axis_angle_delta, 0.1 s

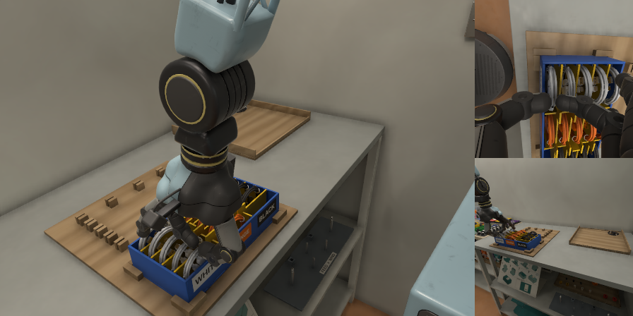R 472 238 952, 20 2 -98, 97 11 20, 4, tips 0 -15 158, 30 95 176, 0 12 160, -30 95 177. Base. Camera 136 476 1339, 62 -62 -49, -73 -68 -5

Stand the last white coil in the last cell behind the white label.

position: 0.0 0.0 -0.6; rotation: 0.93 -0.35 0.07 0.2; gripper: 0.0; thumb: 0.0 0.7 -0.4; index: 0.0 0.0 0.0; middle: 0.0 -1.1 -0.6; ring: 0.0 0.0 0.0
base: 0.0 0.0 0.0
